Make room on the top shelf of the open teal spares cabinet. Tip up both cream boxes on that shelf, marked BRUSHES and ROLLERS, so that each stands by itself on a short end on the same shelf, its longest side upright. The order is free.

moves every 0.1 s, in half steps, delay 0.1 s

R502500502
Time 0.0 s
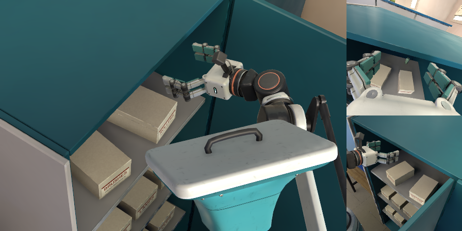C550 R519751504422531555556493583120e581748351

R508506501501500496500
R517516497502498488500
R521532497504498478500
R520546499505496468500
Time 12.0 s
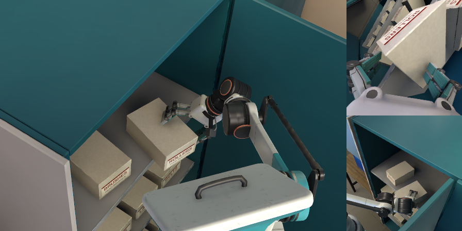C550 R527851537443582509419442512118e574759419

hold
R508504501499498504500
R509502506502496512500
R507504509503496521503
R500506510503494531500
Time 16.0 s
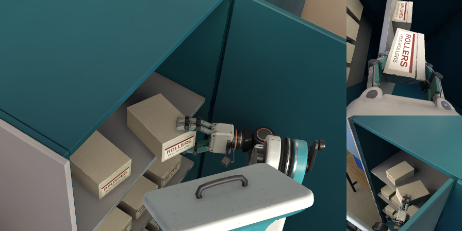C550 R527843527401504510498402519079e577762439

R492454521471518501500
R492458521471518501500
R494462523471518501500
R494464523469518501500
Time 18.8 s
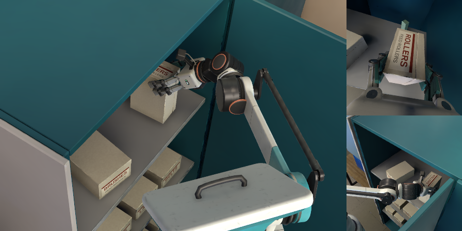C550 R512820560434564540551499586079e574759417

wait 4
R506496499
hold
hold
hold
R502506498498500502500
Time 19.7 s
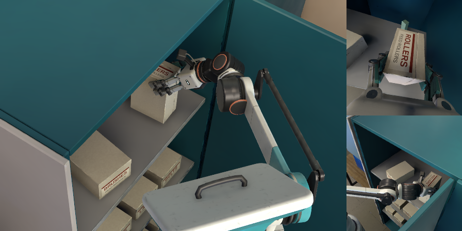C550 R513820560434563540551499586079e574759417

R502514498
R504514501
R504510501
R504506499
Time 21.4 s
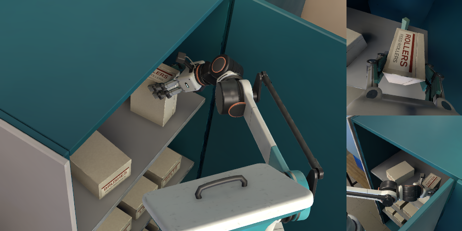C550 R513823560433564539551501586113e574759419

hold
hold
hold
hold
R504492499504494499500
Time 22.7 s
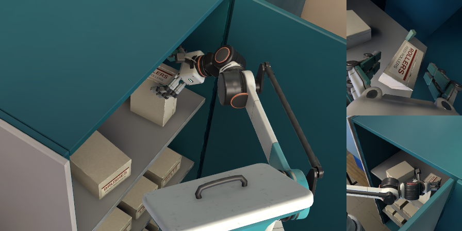C550 R509814559427559534518470594119e573759419

R489492482521472493500
R485498479521472493500
R484500477521472495500
R482504473521472495500
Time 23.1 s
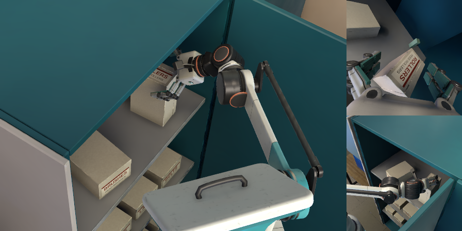C550 R506813555423558527496454589119e573759420

R483508471521472495500
R483510471521472495500
R483512471521472495470
R481514468519472495500
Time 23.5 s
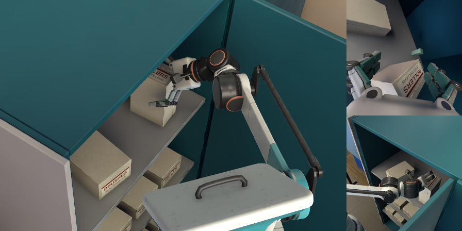C550 R501816549421557520476440577119e573759419

R481516468519470495463
R481518468521470495500
R481518468521470495500
R481518466519472495500
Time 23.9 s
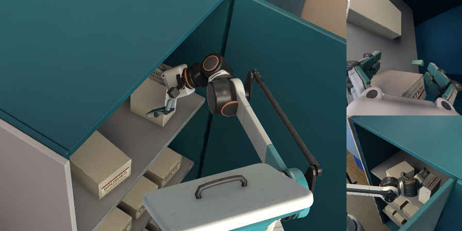C550 R495820542419558511458431558119e573759420

R481520466519472493500
R481522468519470495500
R481522468519470495500
R483522469519470495500
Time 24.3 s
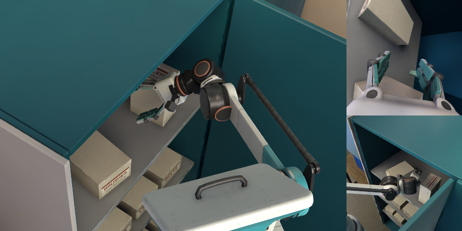C550 R490825535420561502444425536082e573760421

R483522469521470495500
R481522468521470495500
R481522468519472495500
R483522471519472495500
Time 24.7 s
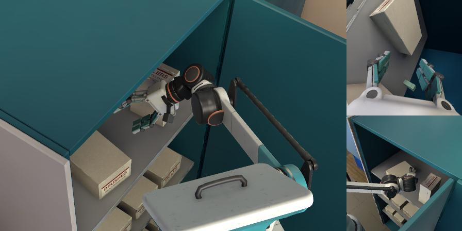C550 R485831528423564494436424511082e572760422

R484522473519472495500
R488518476515476496500
R492512485510484500500
R499504492
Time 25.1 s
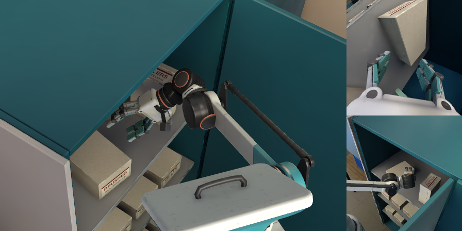C550 R482835523426567489434425490082e571760423

R503498496500498500500
hold
hold
R494514497
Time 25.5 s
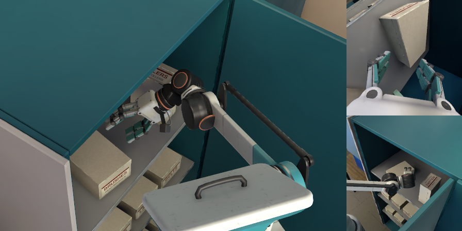C550 R481836523426567488434426490082e571760423

R485530493
R475540492
R473546491500500498500
R479538492
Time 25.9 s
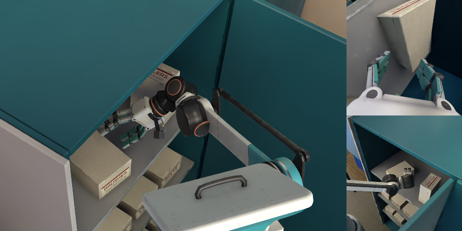C550 R476845521427567488434426490082e569760427

R489524494
R497512495
R500504498
hold
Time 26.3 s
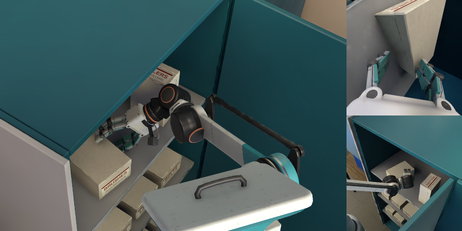C550 R474848520427567488434426490083e568760429

hold
R513504492
R525506484
R545504471
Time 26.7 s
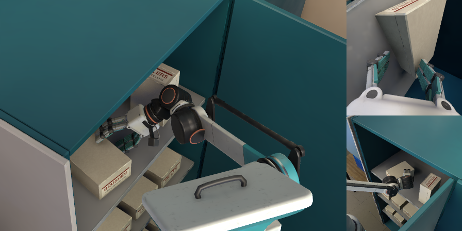C550 R475849519426566489434425490083e569760427

R559504463
R566504458
R566504458
R563504460
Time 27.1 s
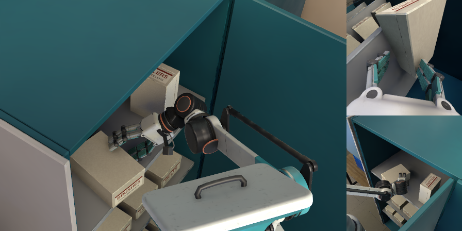C550 R488849511426566489435425490083e574759416

R559504463
R545504471
R532504479
R520504489
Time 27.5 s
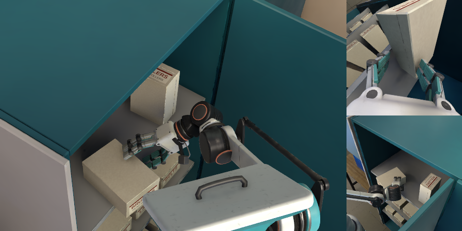C550 R496849505426566489435425490083e576760408

hold
hold
R509496493499500504536
R512490490498500510500
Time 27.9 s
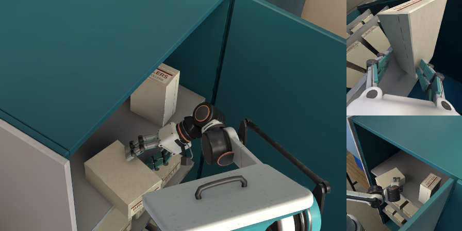C550 R497849504425565489436424491082e577760407

R517488481499502520500
R521490473497504530500
R522502467496502534500
R517514470496502534500
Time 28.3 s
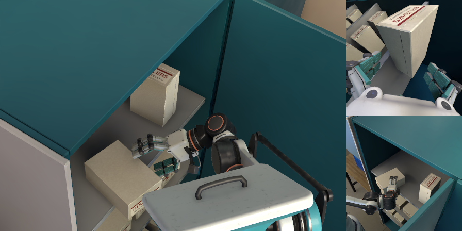C550 R501848499413548489452412493120e576760405

R509520471496502534500
R503518468496502534500
R500514465495502532500
R496508463495502532500
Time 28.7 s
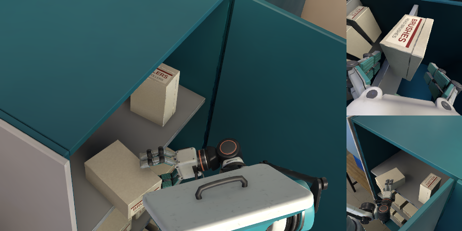C550 R501852491403524491476403497120e574759416

R496504465495502532500
R497502467495500530500
R498500475496500522500
R500500486498500512500
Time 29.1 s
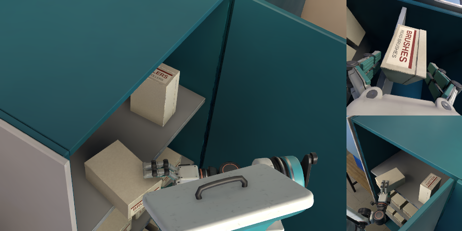C550 R500852484400502492498400500120e572761432

hold
hold
hold
R504498501500500500460
R502498500500500500460
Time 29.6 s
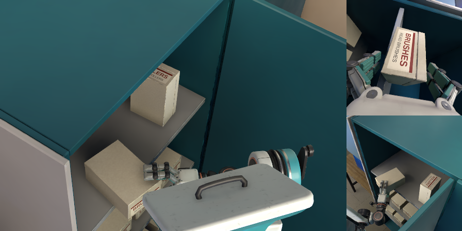C550 R500853484400500492500400500120e571761434

R502498500500500500460
hold
R504498499500500500465
hold
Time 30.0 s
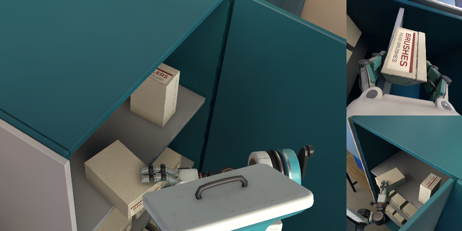C550 R500853484400501492499400500079e571761434

hold
hold
R504486501494502499500
R502474502486506498500
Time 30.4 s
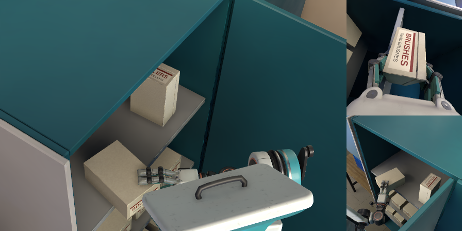C550 R500852484400501492498400502079e572761431

R498460502478512498500
R495452505474516500500
R493450507472518497500
R488452512470518497500
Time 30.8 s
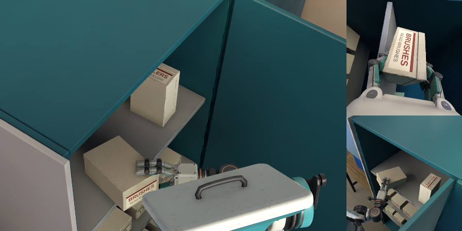C550 R498843485400505502495403522079e576760407

R486456514470518499500
R485458518470518499500
R485460520470518497500
R483462519470518497500
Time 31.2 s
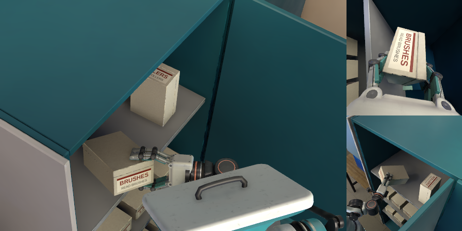C550 R494835489402512513496411545079e582764387

R483464517470518499500
R483464517470518499500
R483466517470518497500
R483468515472516497500
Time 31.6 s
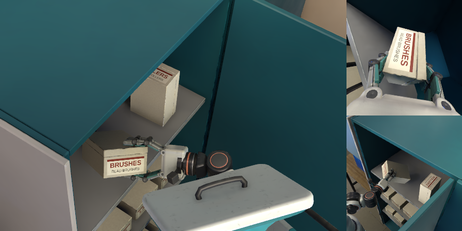C550 R489828492405520523500424565079e590769377

R484470513472516497500
R484474513470518497500
R484478512470518497500
R484480512472516497500
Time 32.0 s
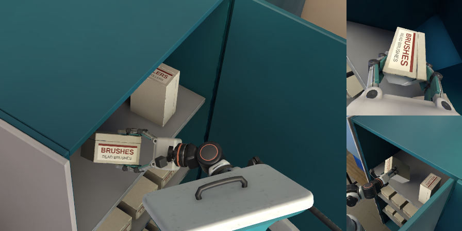C550 R485823495409530530507441580079e596771374

R484480510472516497500
R486484510472518497500
R487488508472518497500
R487490508470518497500
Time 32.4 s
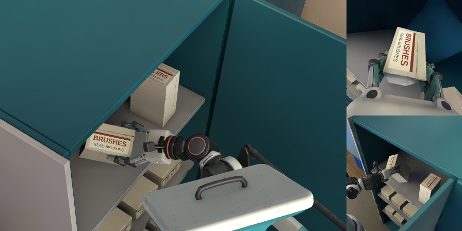C550 R481820497415540534516460590079e599770377

R487492508470518497500
R485496506472518497500
R485498506472518497500
R485498506472518497500
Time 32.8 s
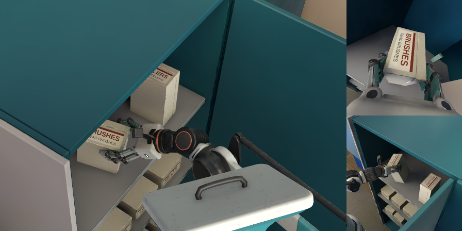C550 R477820498422551535529480594079e600769383

R485500506472518495500
R487502504474518496500
R489500502480514497500
R496500501486510500500
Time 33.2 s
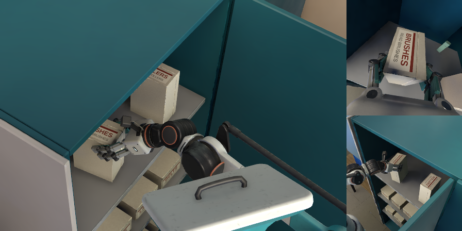C550 R473821499428561534540497591079e598766388

R500498500
R502496500498502500500
R504496499
hold
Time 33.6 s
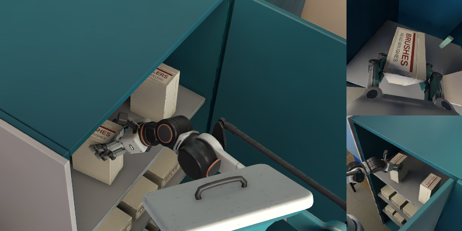C550 R473821499430563533543500590079e598766390

R504498499
R504504501500500502500
R504512501
R504514501500500502500
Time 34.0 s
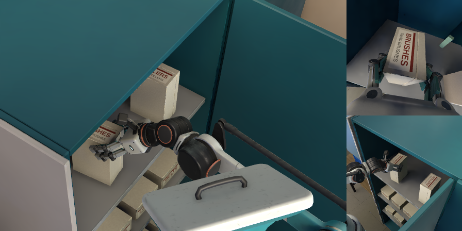C550 R473823499429563533543500590079e598766390

R504510501
R506504501
R506502499
hold
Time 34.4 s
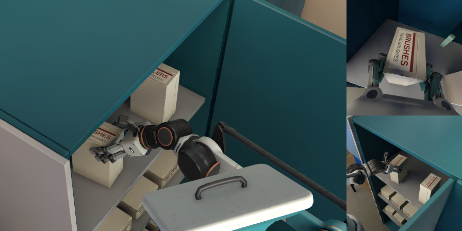C550 R473824499429562533543500590079e597766390

R504502501
R504502501498500500500
hold
R504496501500500500500
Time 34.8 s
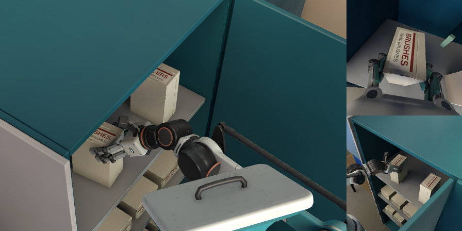C550 R473824499429562533543500591079e597766390

hold
hold
hold
R502498500500500502540
R504498501500500502540
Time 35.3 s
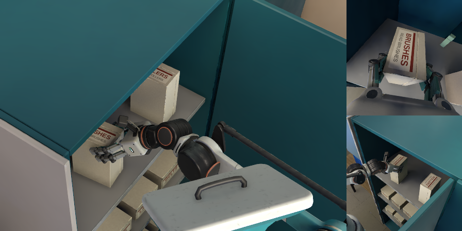C550 R473824500429562533543501590079e597765390

R504498501500500502540
R502498498502500500540
R502498498502500500529
hold
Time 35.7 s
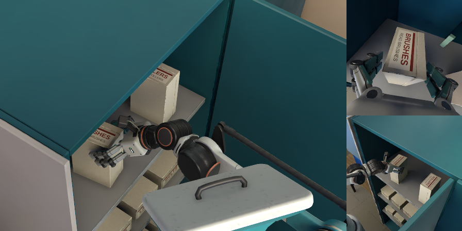C550 R473824499429562533543500590120e598766390

R506498501
R517496497498500500500
R530492489
R550484480
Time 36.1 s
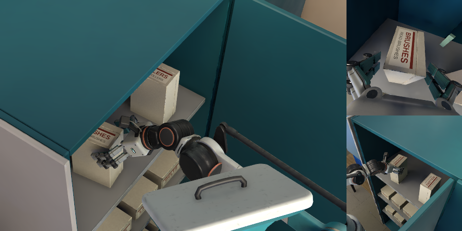C550 R476824498429562533543501590120e599767387

R565476472
R574474468
R574474468
R572472467
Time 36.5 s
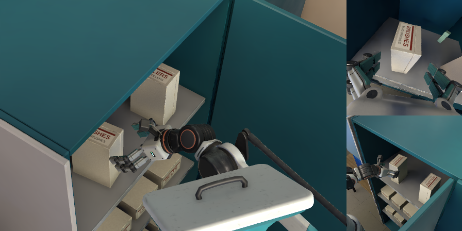C550 R491819491429562533543501591120e605775372

R570472469
R557478475
R541486485
R521492495
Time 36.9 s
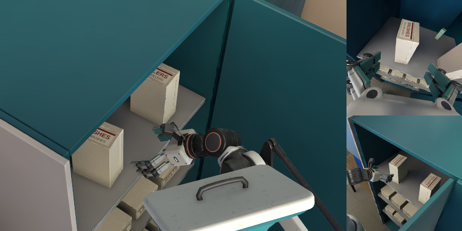C550 R503814485429562533543501590120e605782359

R508496501
hold
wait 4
R501500504
hold
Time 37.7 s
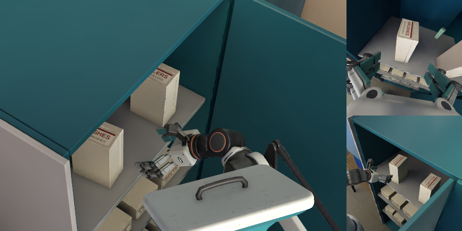C550 R503814485429562533543501590120e604783358

hold
hold
hold
hold
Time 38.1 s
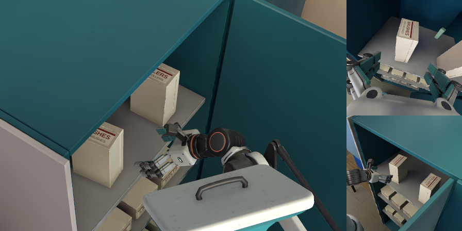C550 R503814485429562533543501590120e604783358

hold
hold
hold
hold
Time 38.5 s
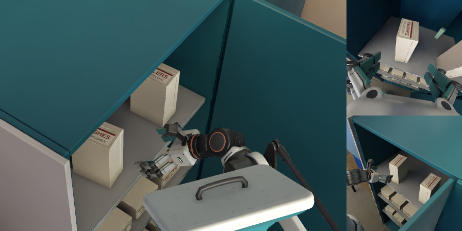C550 R503814485429562533543501590120e604783358

done
